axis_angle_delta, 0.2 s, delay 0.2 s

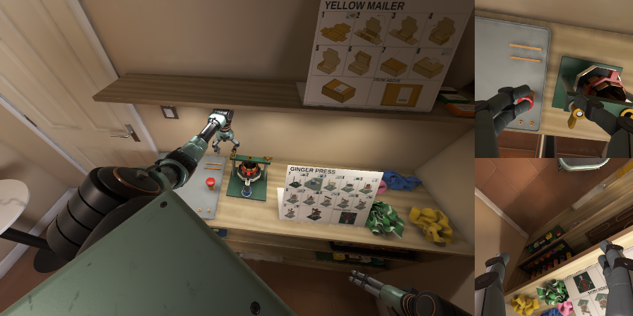R 421 -269 1036, 25 0 -97, 0 100 0, 126, tips 0 -75 146, 12 74 147, -12 74 147. L 536 509 1079, 0 0 -100, 65 -76 0, 60, tips 0 37 139, 12 -40 141, -12 -41 141. Base. Head 41 48. Camera 112 54 1705, 50 44 -74, 66 -75 0

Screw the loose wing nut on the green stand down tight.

right position: 0.0 0.0 0.0; rotation: 0.13 -0.99 0.04 0.1
left position: -1.0 -3.4 -0.1; rotation: 0.83 -0.02 0.55 0.2; gripper: 6.5; thumb: 0.0 0.6 0.1; index: 0.0 0.0 0.0; middle: 0.0 0.0 0.0
base: 0.0 0.0 0.0
head: -0.1 0.0
